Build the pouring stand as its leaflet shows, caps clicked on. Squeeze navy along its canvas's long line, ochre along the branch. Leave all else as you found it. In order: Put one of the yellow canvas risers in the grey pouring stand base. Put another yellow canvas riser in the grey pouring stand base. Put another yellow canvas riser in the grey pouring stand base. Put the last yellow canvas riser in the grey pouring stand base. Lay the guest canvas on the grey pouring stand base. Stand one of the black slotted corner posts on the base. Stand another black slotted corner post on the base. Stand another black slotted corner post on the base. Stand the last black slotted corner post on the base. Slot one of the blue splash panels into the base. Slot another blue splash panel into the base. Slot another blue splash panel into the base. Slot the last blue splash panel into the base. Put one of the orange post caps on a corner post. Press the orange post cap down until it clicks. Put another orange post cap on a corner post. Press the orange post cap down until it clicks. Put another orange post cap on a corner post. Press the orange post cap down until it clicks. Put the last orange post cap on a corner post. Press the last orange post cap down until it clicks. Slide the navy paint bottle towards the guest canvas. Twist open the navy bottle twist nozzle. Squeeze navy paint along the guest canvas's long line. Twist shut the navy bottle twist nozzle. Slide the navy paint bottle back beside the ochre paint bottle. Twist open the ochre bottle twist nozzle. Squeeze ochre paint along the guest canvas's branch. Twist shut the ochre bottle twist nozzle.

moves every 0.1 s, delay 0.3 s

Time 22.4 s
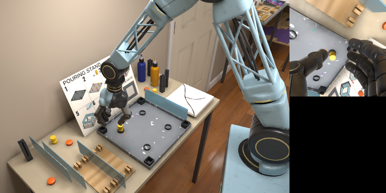C538 R463681444488599505403488522041t500467676i530531678m500531678r470530678e541527409

R432501506501510502500
R432500506502510502500
R432500506502509503500
R433500506502509503500
R435500507501509503500
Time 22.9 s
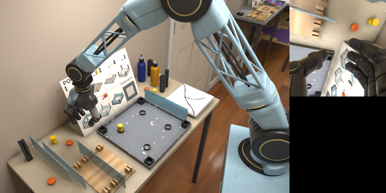C538 R431678443487599510411484544041t500467676i530531678m500531678r470530678e525535401

R442503505501508503500
R454507505502506503500
R470515503501504502500
R485525501
R495533502
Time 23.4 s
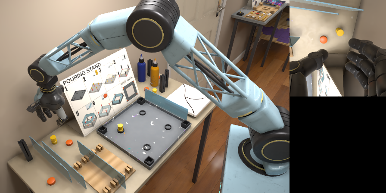C538 R399679446486598514420481557041t500467676i530531678m500531678r470530678e505554399

R499535501
R499530500
R499525499
R499515500
R500507500
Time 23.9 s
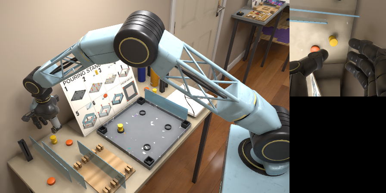C538 R393693446486598515422480559041t500467676i530531678m500531678r470530678e496565400

hold
hold
R501501500
R501508501
R500516501500500501500
R499522501
